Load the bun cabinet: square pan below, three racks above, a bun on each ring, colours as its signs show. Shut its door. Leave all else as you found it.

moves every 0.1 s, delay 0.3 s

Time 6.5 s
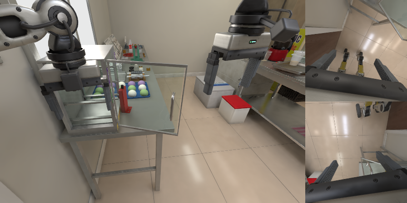C533 R547545328500600500405500467110e602497281 L455560324500600500595500533110e407518271 E481532

hold
B500500498
B500500492
B500500484
B500500477
R501500500 L501500500 B500500469
B500500462
B500500455
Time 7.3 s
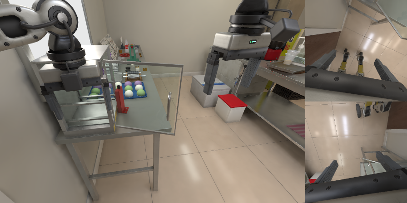C533 R547545328500600500405500467110e601497282 L455560324500600500595500533110e407518270 E481532

B500500449
B500500443
R501500499 B500500437
L501500501 B500500432
B500500429
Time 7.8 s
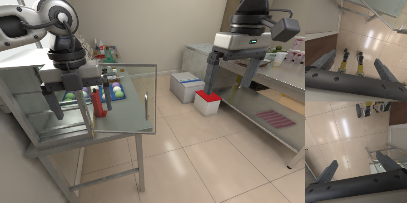C533 R547545328500600500405500467110e600497283 L455560324500600500595500533110e406518269 E481532

B500500425
R500500500 B500500422
B500500420
B500500419
B500500418
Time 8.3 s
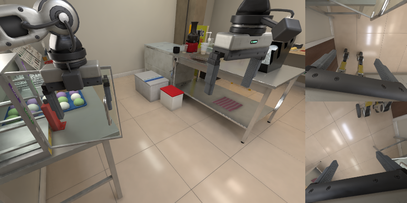C533 R548545328500600500405500468110e600497284 L455560324500600500595500533110e406518268 E481532

B500500417
B500500418
B500500420
B500500423
B500500426
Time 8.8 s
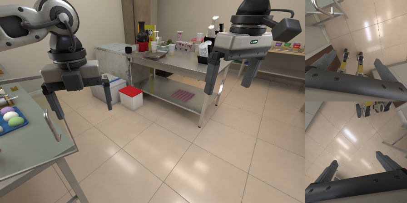C533 R548545328500600500405500467110e600497284 L455560324500600500595500533110e406518268 E481532

B500500429
B500500434
B500500439
B500500444
B500500450
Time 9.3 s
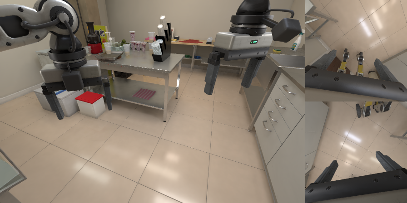C533 R548545328500600500405500467110e600497283 L455560324500600500595500533110e406518269 E481532

B500500457
R499500500 L499500499 B500500463
B500500470
B500500478
R499500501 B500500487
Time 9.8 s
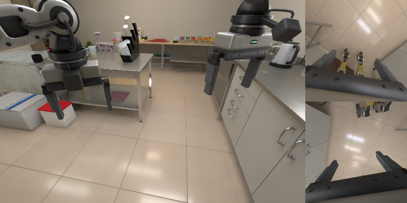C533 R548545328500600500405500467110e601497282 L455560324500600500595500533110e407518270 E481532

L499500500 B500500494
hold
hold
hold
hold
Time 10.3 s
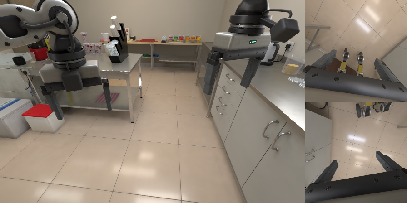C533 R547545328500600500405500467110e602497281 L455560324500600500595500533110e407518271 E481532

hold
R501502502501501500500
R502504506503501500500
R503507509505502501500
R503509512506503501500
R504511514507503501500
R504513517509503502500
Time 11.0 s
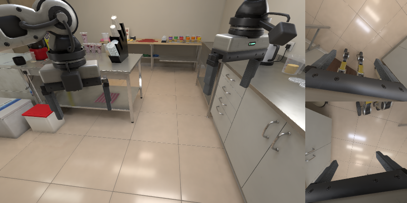C533 R548546330500600503405501469110e602497281 L455560324500600500595500533110e407518271 E481532

R505514520511503502500
R505515521513503503500
R503515523514502504500
R501515523515501504500
R499515523516500505500e510515497
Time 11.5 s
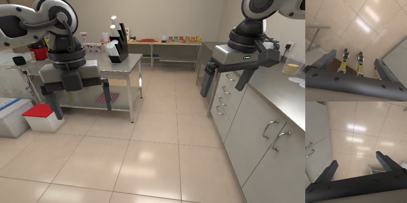C533 R550553339498598520403503475110e605502281 L455560324500600500595500533110e407518271 E481532

R496514522516499507500e510516496
R492513521517498508500e510518497
R486511518518495509500e511522498
R480507514519492510500e511524497
R476502511519490511500e510525497
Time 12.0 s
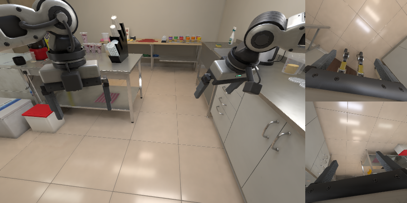C533 R550561351488587547403500476110e611510279 L455560324500600500595500533110e407518271 E481532

R473495509520488512500e510526496
R472487507522486511500e508523496
R472478506525483509500e506520496
R474470505528481507500e505519496
R476467501529480505500e505519496
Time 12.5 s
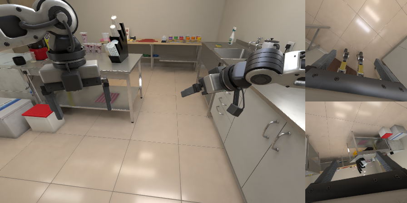C533 R537562358462560570410493457110e616522278 L455560324500600500595500533110e407518271 E481532

R476467494530479502500e503518498
R475471486530478499500e501519500
R475478477529477497500e501519500
R475486470529475496500e500518501
R475495463528474493500e500516503
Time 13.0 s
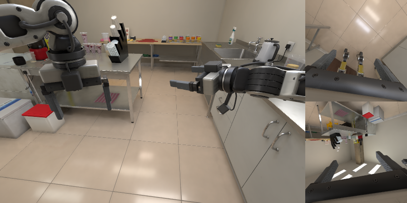C533 R525548359434521572429513431110e619532276 L455560324500600500595500533110e407518271 E481532

R477507459525474490500e499518503
R480516457524473488500e498517504
R484525456523473486500
R488533457522473485500
R493540459520474483500
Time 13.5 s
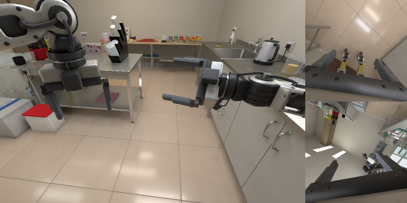C533 R510543339406501533475563426110e619542276 L455560324500600500595500533110e407518271 E481532

R500545463519475481500
R506548469518476480500
R511550475517478479500
R515550480515480478500
R519548486514481477500
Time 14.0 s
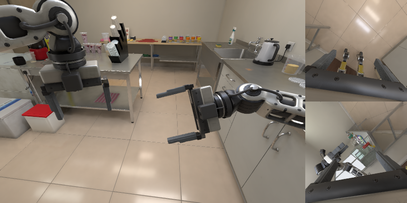C533 R506564317405528489530586458110e617550280 L455561324500600500595500533110e407518271 E481532

R522544492513483478500
R524540497512485478500e493504510
R526536502512486478500
R526531505511488480500
R526526507509490481500
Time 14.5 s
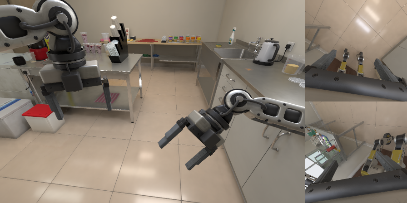C533 R516590309432568472571570498110e614556284 L455561324500600500595500533110e407518271 E481532

R524521508509491482500
R522517509508493484500
R520513510507494486500
R518510509506495487500
R515507508505497489500
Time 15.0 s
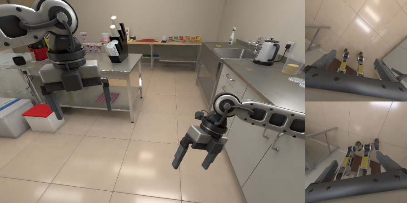C533 R530605312467592477589538525110e610558288 L455560324500600500595500533110e407518271 E481532

R512504507504498491500
R509503505503498493500
R506502504502498496500
R503501502501499498500
hold
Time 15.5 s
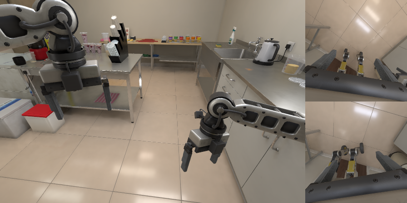C533 R538609317489598484593516534110e608559291 L455560324500600500595500533110e407518271 E481532

hold
R500500500
B501500501
B505500501
B509500502
B513500504
B517500506
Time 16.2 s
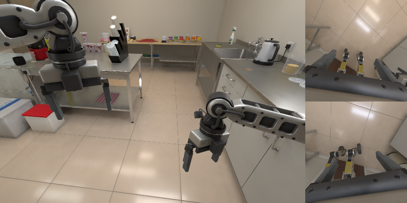C533 R539610317492599485593513536110e607560292 L455560324500600500595500533110e407518271 E481532

B521500506
B524500507
B528500509
B531501510
B535501510
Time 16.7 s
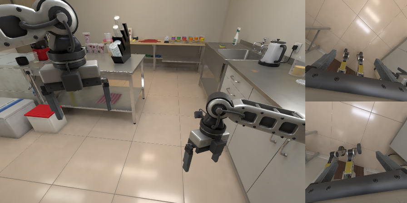C533 R539610317492599485593513536110e607560292 L455560324500600500595500533110e407518271 E481532

B539500511
B542500513
B545501514
B548501515
B551501516
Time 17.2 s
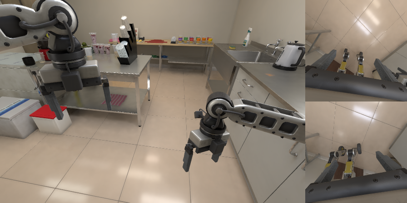C533 R539610317492599485593513536110e607560292 L455560324500600500595500533110e407518271 E481532

B554501517
B557501517
B559501518
B561501519
B564501519
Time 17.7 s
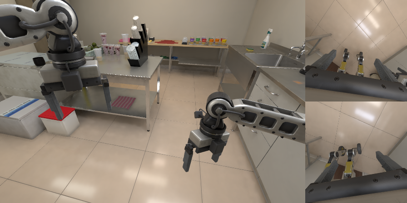C533 R539610317492599485593513536110e607560291 L455560324500600500595500533110e407518271 E481532

B566501520
B567501521
B569501521
B571501521
B572502522
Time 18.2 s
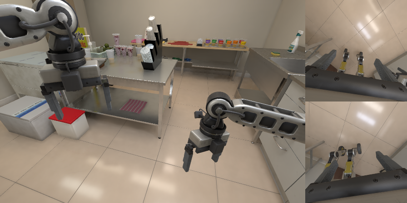C533 R539610317492599485593513536110e607560291 L455560324500600500595500533110e407518271 E481532

B573502523
B574501523
B574501523
B574502523
R499500500 B575502523
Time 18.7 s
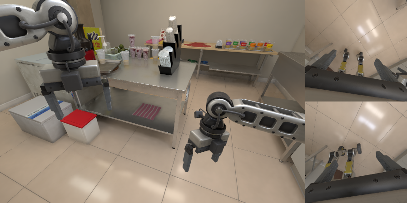C533 R539610317492599485593513536110e607560291 L455560324500600500595500533110e407518271 E481532

B575501523
B575501522
L500500500 B575502522
B574502523
B573502523
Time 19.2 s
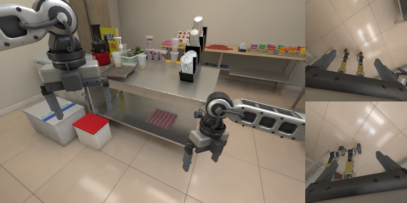C533 R539610317492599485593513536110e607560292 L455560324500600500595500533110e407518271 E481532

B572501522
B571501521
B569501521
B568501521
B566501521
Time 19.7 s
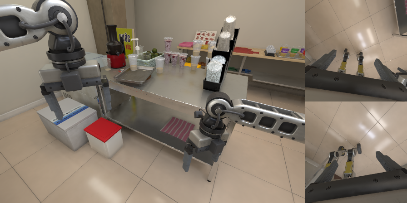C533 R539610317492599485593513536110e607560292 L455560324500600500595500533110e407518271 E481532

B564501520
B562501519
B560501518
B557501517
B554501516
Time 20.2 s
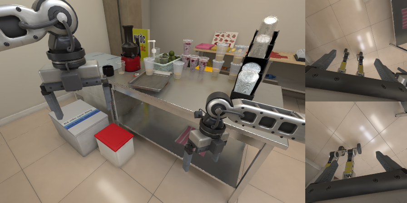C533 R539610317492599485593513536110e607560291 L455560324500600500595500533110e407518271 E481532

B552501516
B549501515
B546501514
B542500513
B539500512
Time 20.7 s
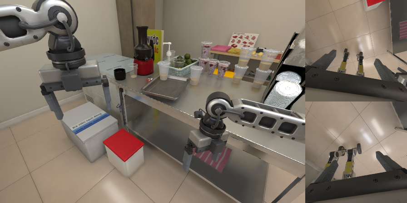C533 R539610317492599485593513536110e607560292 L455560324500600500595500533110e407518271 E481532

B535500511
B532501510
B529501509
B525500507
B521500506
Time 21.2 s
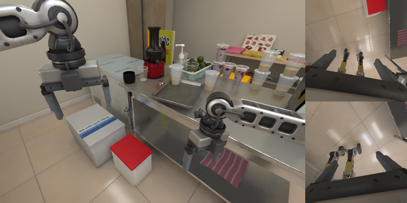C533 R539610317492599485593513536110e607560291 L455560324500600500595500533110e407518271 E481532

B517500505
B513500504
B509500503
B506500502
hold
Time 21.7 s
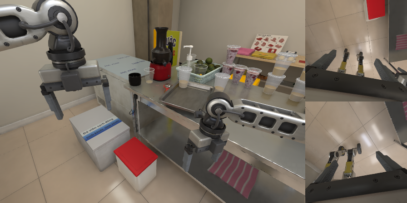C533 R539610317492599485593513536110e607560291 L455560324500600500595500533110e407518271 E481532

hold
hold
hold
L502501499499500499500
L506503497498499496500
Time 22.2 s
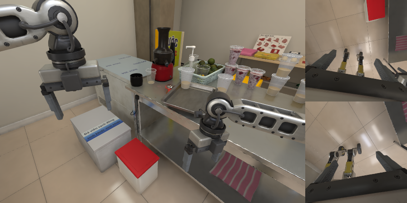C533 R539610317492599485593513536110e607560291 L455560324500600500595500533110e407518271 E481532

L512506495497498493500
L517508492496497489500
L523508489494496485500
L528507486491495482500
L533505484489494480500
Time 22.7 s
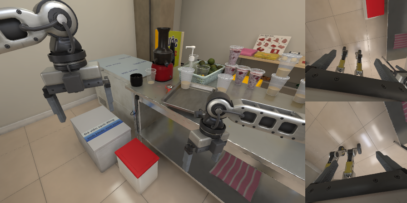C533 R539610317492599485593513536110e607560292 L458562322506600497594496534110e407520272 E481532

L535501481487492477500e493519499
L537496479483490475500
L537489478480488472500
L535481478477487471500
L531473480473487470500
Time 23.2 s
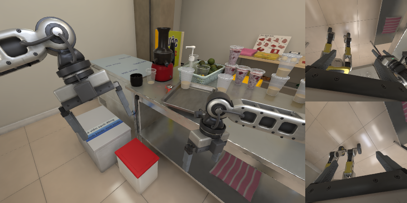C533 R539610317492599485593513536110e607560291 L473565314540590483584472547110e403530272 E481532

L525465484468486469500
L516458490464486468500
L505454497460487468500
L494452504456488468500
L481454513453490468500
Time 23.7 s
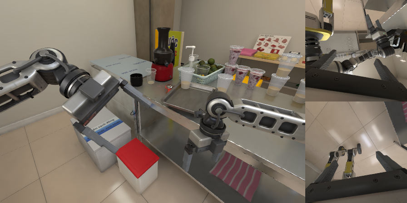C533 R539610317492599485593513536110e607560292 L491553303585542466549466581110e399547269 E481532

L468459521451493468500
L457468528449497467500
L449479532448500467500
L442493536447502466500
L438507536447505465500
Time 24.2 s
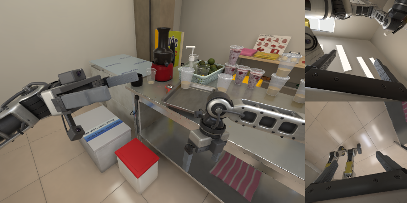C533 R539610317492599485593513536110e607560292 L485528307592463486525525594110e395567258 E481532

L437522534449508464500
L440535529451510463500
L445546523453512462500
L452553516456513461500
L459558509459513461500
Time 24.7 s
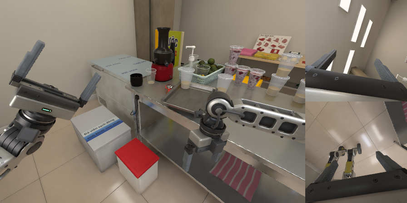C533 R539610317492599485593513536110e607560292 L454527326554427542563568537110e393584240 E481532

L468560501461513461500
L477558494464513462500
L484551489468513462500
L488543487472512463500
L492534485475511464500
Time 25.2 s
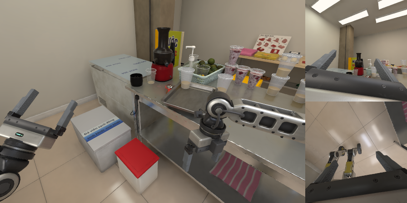C533 R539610317492599485593513536110e607560291 L429556333525455585597510477110e393592219 E481532

L495526485478510465500e500497479
L498520485481510467500e496493482
L499515485483509470500e496493485
L501510485484508472500e498495486
L502507487486507475500e498495488
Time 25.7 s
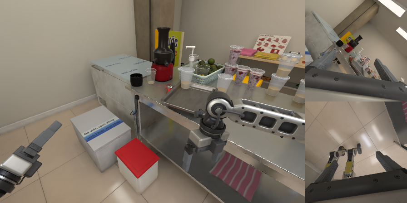C533 R539610317492599485593513536110e607560292 L424578326526486595568433471110e394593203 E481532

L503505488489506478500
L503503489490506481500
L503501490492505484500
L503500492494504488500
L503500494496503491500
